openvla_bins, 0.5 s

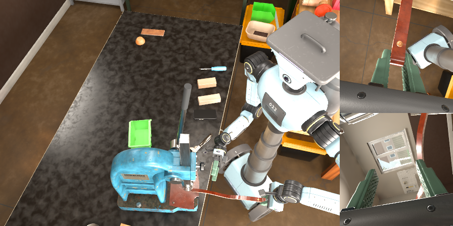R 217 310 1402, -30 80 -51, 16 58 80, 59. L 424 395 1277, -23 44 87, 28 -83 49, 19. Camera 1537, -8 -53 -84

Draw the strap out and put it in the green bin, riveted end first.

135 152 155 126 150 109 137 128 128 128 128 128 128 0
